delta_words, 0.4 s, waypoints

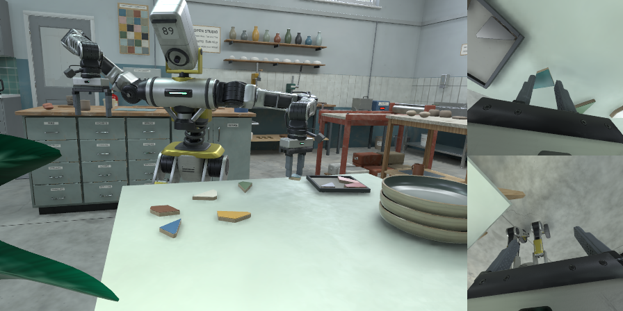R -498 101 1106, 0 100 0, -98 0 18, 110. L 216 277 1018, 0 100 0, -84 0 -54, 39. Base. Camera 341, 1 21 98, 100 -3 0

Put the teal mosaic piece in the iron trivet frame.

R right 0 L right 112 away 1 ccw 19 close 8 B500500500
